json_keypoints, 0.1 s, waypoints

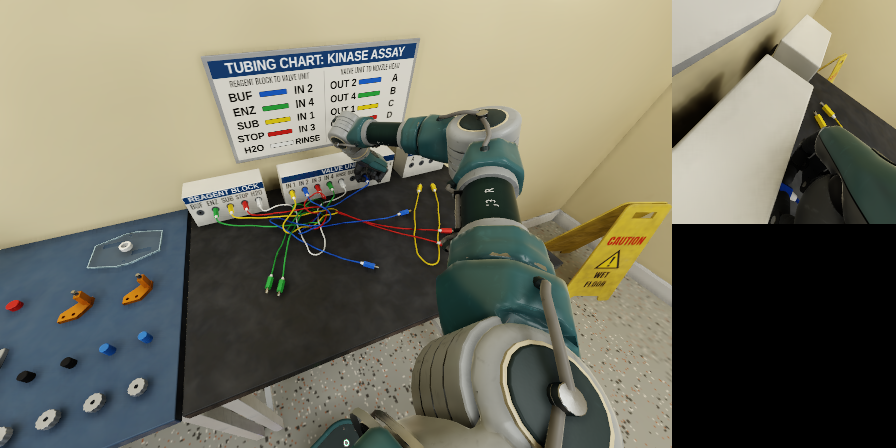R 541 -554 45, 11 3 -99, -36 -93 -6, 2, tips 17 34 107, 19 56 107, 7 45 63, -10 44 55, -22 42 50. Base. Head -41 46. Camera 112 -56 526, 53 -45 -72, -65 -76 0
{"arm": {"points": [528.1, -557.0, 163.8, 544.8, -543.7, 45.2, 536.9, -564.2, 43.9], "thumb": [17.1, 33.5, 107.3], "index": [18.8, 56.2, 107.3], "middle": [6.6, 44.9, 62.9], "ring": [-10.2, 43.6, 55.4], "little": [-21.9, 42.2, 50.5]}, "base": [0.0, 0.0, 0.000], "head": [-0.707, 0.804]}

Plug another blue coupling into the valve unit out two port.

{"arm": {"points": [536.9, -559.4, 165.9, 554.7, -547.6, 47.4, 546.7, -565.9, 46.1], "thumb": [21.6, 55.3, 92.4], "index": [22.7, 38.9, 95.3], "middle": [6.6, 44.8, 63.0], "ring": [-10.4, 42.9, 55.9], "little": [-22.2, 42.1, 50.3]}, "base": [-0.2, 0.1, -0.001], "head": [-0.704, 0.803]}
